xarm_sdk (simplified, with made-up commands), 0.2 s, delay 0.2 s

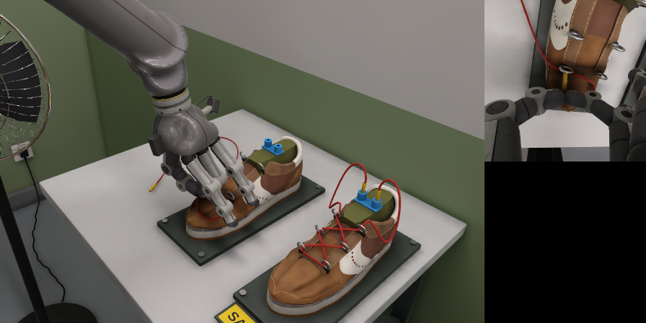R 556 -130 77, 9 -21 -97, -16 -97 20, 0, tips 0 -13 158, 30 96 176, 0 9 161, -30 96 176. Camera 36 -491 551, 74 40 -54, 48 -87 3
arm.set_servo_cartesian([556.2, -130.3, 76.9, 168.7, -6.8, -8.3])
arm.set_gripper_position(0)
arm.move_thumb(0.0, -12.9, 158.2)
arm.move_index(30.3, 96.0, 176.0)
arm.move_middle(0.0, 8.6, 160.7)
arm.move_ring(-30.3, 96.0, 176.0)

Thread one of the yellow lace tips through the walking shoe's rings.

arm.set_servo_cartesian([571.3, -133.6, 78.3, 167.2, -9.5, -6.2])
arm.move_thumb(0.0, -1.4, 150.6)
arm.move_index(30.3, 96.2, 176.0)
arm.move_middle(0.0, -10.2, 147.5)
arm.move_ring(-30.3, 96.2, 176.0)
